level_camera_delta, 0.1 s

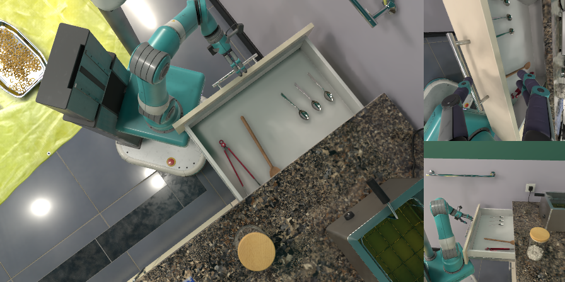R 76 1176 389, 56 68 -48, 25 -69 -68, 73, tips 0 -44 126, 10 44 127, -10 44 127. Camera 1302, -1 99 11, 100 1 0

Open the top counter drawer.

R500500500500500500533t500481496i500519496m500519496
